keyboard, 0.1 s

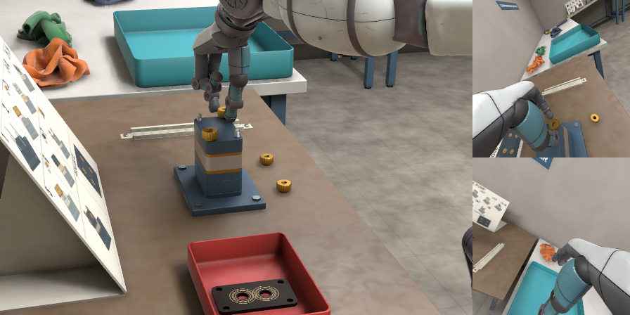R 57 140 1795, 0 100 0, -99 0 -13, 119, tips 21 -14 152, 30 130 154, 6 130 155. L -20 450 1235, 1 100 -1, 57 -2 -82, 15, tips 21 -33 153, 23 -83 155, 9 -54 93. Camera 585, 0 40 92, 100 -1 0

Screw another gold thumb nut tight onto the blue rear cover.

L> r1 s1 q8
